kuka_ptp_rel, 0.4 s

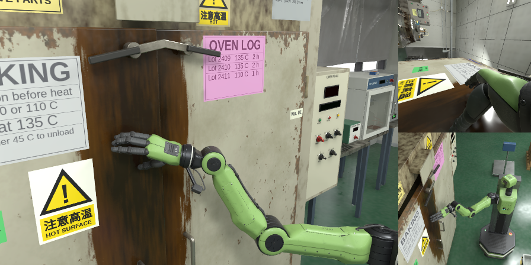R joints 96 34 56 -48 -47, 651 -599 1402, 48 -84 -25, 70 19 69, 96, tips 16 -11 123, 21 106 124, 4 106 125, -13 107 122. Torso joints 557. Camera 1035 166 1700, -61 -75 -27, -77 63 -1

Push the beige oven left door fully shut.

PTP_REL {A1 3.44, A2 1.81, A3 -8.59, A4 7.84, A5 2.11}
